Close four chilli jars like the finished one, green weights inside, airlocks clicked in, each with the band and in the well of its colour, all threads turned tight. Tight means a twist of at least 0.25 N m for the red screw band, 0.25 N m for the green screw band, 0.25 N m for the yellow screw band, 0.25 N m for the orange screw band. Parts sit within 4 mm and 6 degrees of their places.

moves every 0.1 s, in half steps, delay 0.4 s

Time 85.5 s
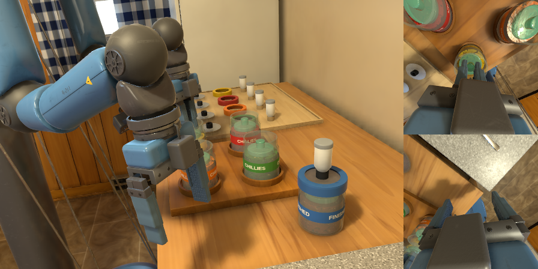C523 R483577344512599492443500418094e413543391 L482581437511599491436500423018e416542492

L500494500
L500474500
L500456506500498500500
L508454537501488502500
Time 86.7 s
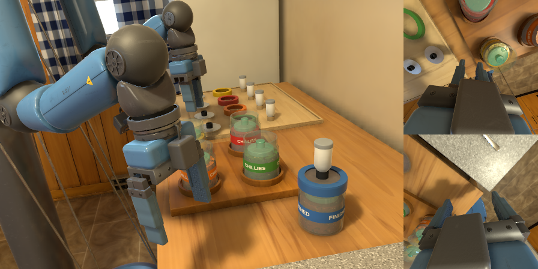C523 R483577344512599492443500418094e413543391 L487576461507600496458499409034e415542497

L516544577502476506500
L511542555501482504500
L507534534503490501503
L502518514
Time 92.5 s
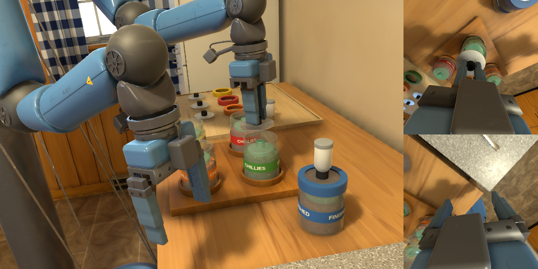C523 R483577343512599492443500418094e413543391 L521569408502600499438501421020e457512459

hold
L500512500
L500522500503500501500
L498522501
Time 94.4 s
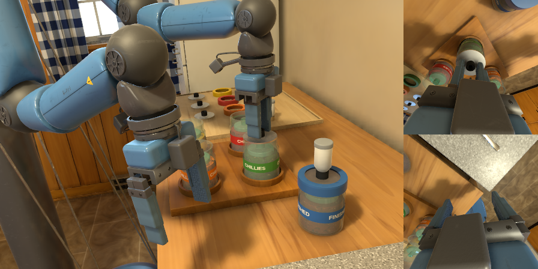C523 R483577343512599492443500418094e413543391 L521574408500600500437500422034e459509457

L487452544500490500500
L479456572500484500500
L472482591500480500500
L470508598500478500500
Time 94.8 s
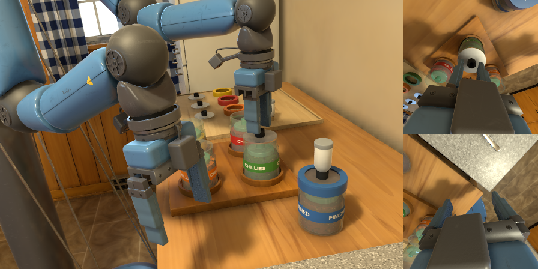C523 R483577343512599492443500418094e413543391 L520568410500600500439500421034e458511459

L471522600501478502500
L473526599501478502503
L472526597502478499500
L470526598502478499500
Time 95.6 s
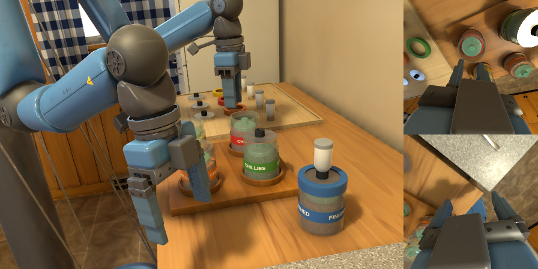C523 R483577343512599492443500418094e413543391 L509571449501600500466500406037e440534484

L472526595500478500500
L472526597500478500503
L472526595503478501500
L472526595503478501500
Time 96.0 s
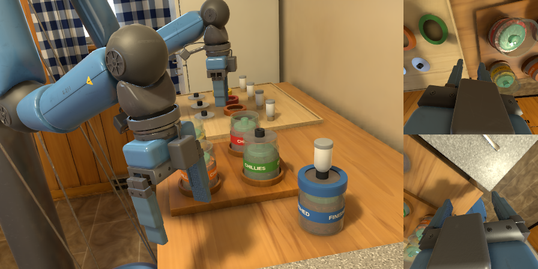C523 R483577344512599492443500418094e413543391 L503577471500600500482500402037e429539494

L472526597500478500500
L472526597500478500500
L473524593502480499500
L475524586502482499500
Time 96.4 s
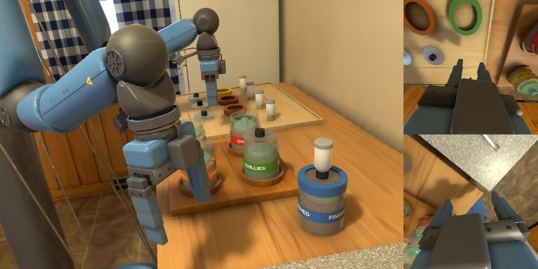C523 R483577343512599492443500418094e413543391 L496583493500600500500500400040e419542501

L481524565502486499500
L490522541502490499500
L495512518
hold
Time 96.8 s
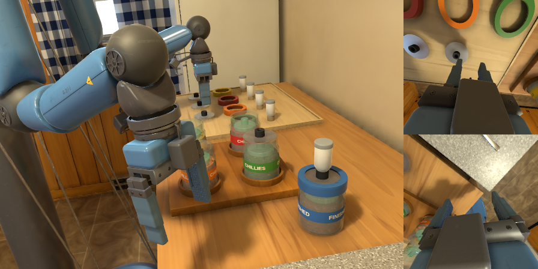C523 R483577344512599492443500418094e413543391 L490588514500600500515500401040e412543503

hold
L502518499
L503538501
L501542502
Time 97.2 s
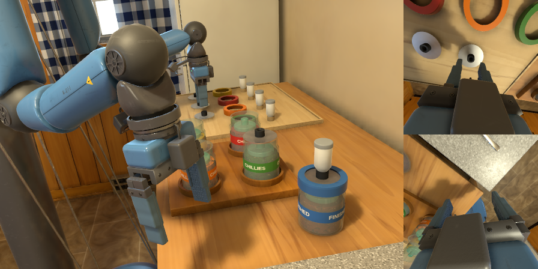C523 R483577344512599492443500418094e413543391 L489591519500600500520500402040e411543504

L500534500
L500518500
hold
L500500500
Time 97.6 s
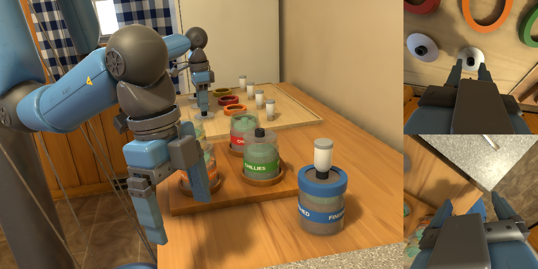C523 R483577343512599492443500418094e413543391 L489598519500600500520500402040e411543503

L500500500500500500470
hold
hold
hold
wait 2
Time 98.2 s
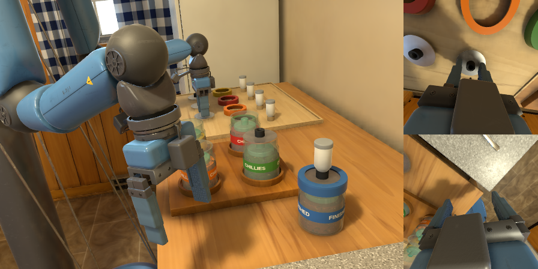C523 R483577343512599492443500418094e413543391 L489600519500600500520500402040e411543503

L499494498
L501474496499500498500
L500452494501502496500
L500428485501504491500
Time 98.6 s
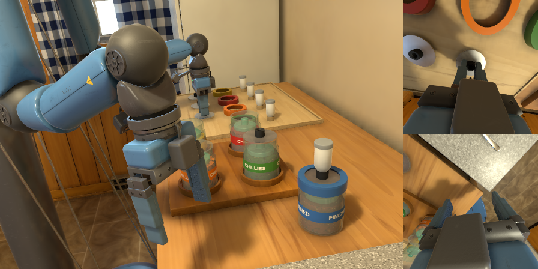C523 R483577344512599492443500418094e413543391 L489600519500600500520500402021e411543503

L501410477503506489500
L504410459501510489500
L503420438501516491500
L501448418500522494500
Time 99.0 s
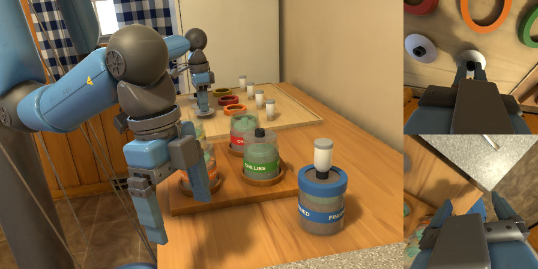C523 R483577344512599492443500418094e413543391 L489593518503600501519500402021e409543503

L499474404499526498500
L498488396498528501500
L499492393498528501500
L499494393498528501500
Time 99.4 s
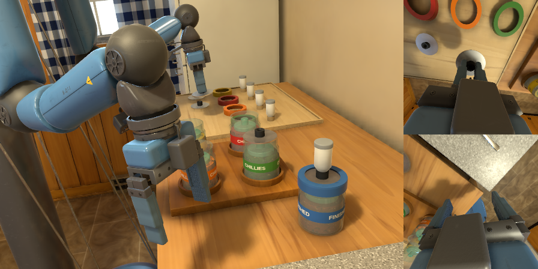C523 R483577344512599492443500418094e413543391 L490574507511599502509501400021e408543502

L499496393498528501500
L497496394498528501500
L499494393500528500500
L499494391500528500500
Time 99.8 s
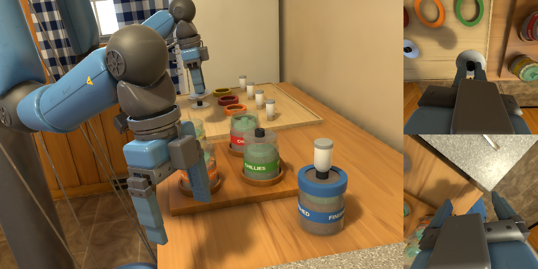C523 R483577344512599492443500418094e413543391 L489571484512599499488501401021e411543500

L497494392498528501500
L497494394498528501500
L499494393498528501500
L499494391498528501500
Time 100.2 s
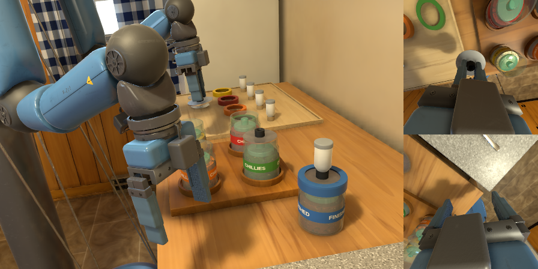C523 R483577344512599492443500418094e413543391 L489570460511599497467501406021e417542495

L497494394498528501500
L497494394498528501500
L498496396501528502500
L497500404506526504500
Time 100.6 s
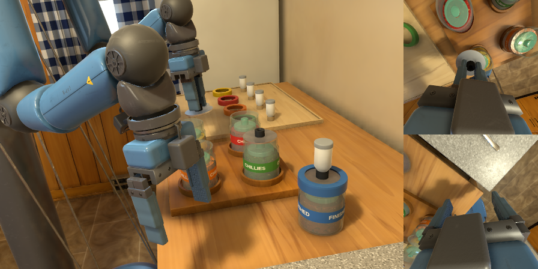C523 R483577344512599492443500418094e413543391 L488569437510599494448500415021e425539485

L496504417509524510500
L497508444509516510500
L497512472507508508500
L499508490
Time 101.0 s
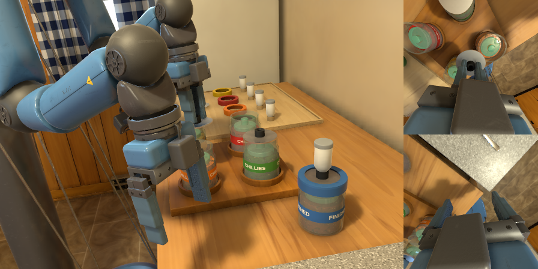C523 R483577344512599492443500418094e413543391 L488568413507600494431500428021e432533471

L500500500501500502500
hold
hold
L499508503499500498500
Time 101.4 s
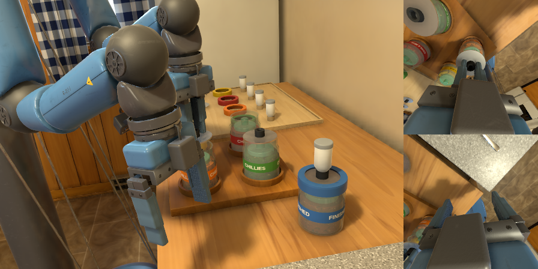C523 R483577343512599492443500418094e413543391 L487570402500600500423500436021e437527463

L499514503
L499516503
L499516503
L500514500
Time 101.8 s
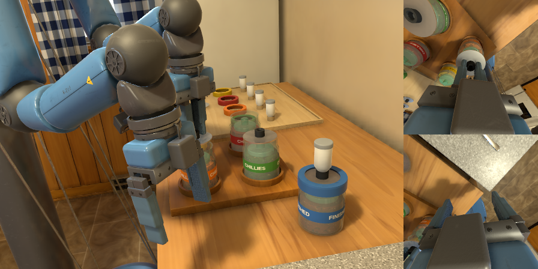C523 R483577344512599492443500418094e413543391 L487570403500600500423500436021e436527463

L500512500
hold
hold
L500504500
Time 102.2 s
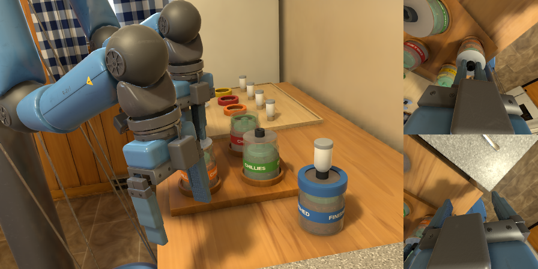C523 R483577343512599492443500418094e413543391 L487574403500600500423500436021e436528464

L500502500500500500512
hold
hold
hold
L499496503
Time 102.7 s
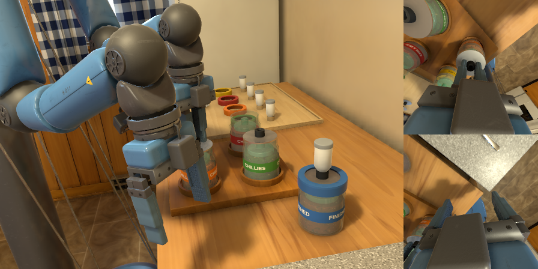C523 R483577344512599492443500418094e413543391 L487574403501600500423500436021e436528464

L498478507497498497500
L499464517494496494500
L502464546491488490500
L502470577488478489500
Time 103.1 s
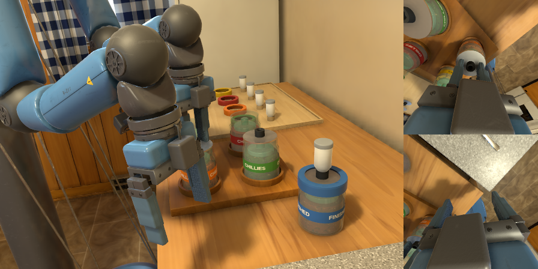C523 R483577343512599492443500418094e413543391 L487574403501600500423500436033e436528464

L500490597491474492500
L498508606497472499500
L499518608501470502500
L500520605503470501500
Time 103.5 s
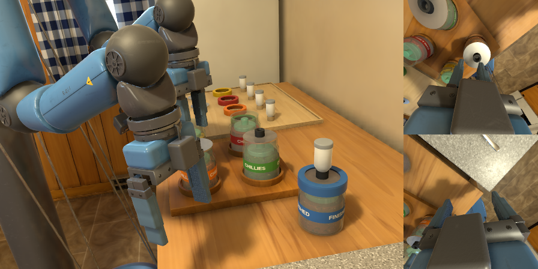C523 R483577343512599492443500418094e413543391 L487567413508599493430500429033e431534473

L498520606503470501500
L498518606503470501503
L498518606502472499500
L498518606500472500500
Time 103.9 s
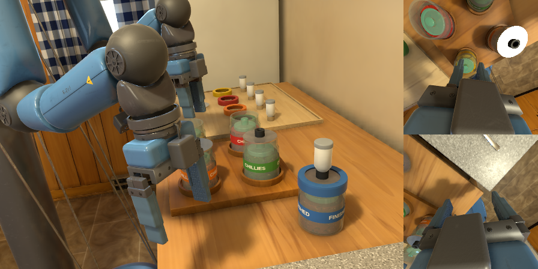C523 R483577344512599492443500418094e413543391 L487570436510599494448500415033e423540487

L496520606501470502500
L498520606503470501500
L498518606503472501500
L498518606501472502500
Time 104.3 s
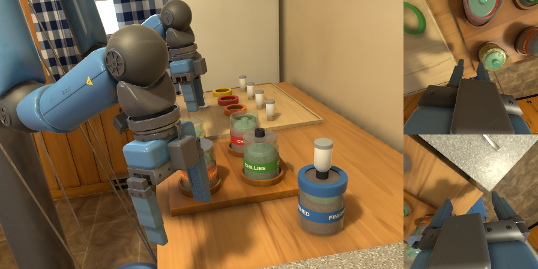C523 R483577343512599492443500418094e413543391 L487574460510599496468499405036e414542497

L498518606501470502500
L498520606503470501503
L498520606503472501500
L501518607502472499500
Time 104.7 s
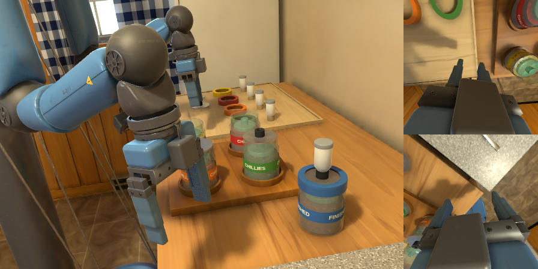C523 R483577343512599492443500418094e413543391 L486578484509600498490499401036e406543502

L501518607502470499500
L498520606501472502500
L500520605501472502500
L500518605501470502500
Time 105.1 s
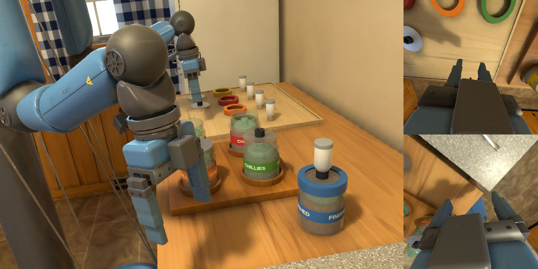C523 R483577344512599492443500418094e413543391 L486582508509600500513499401039e403543502

L499518603501472502500
L502520598502474499500
L501522575502480499500
L500520546503488501500
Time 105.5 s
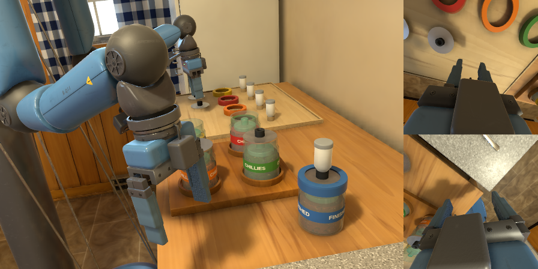C523 R483577343512599492443500418094e413543391 L485587531507600501535499406039e407543503

L503510522502494499500
hold
L500500500
hold
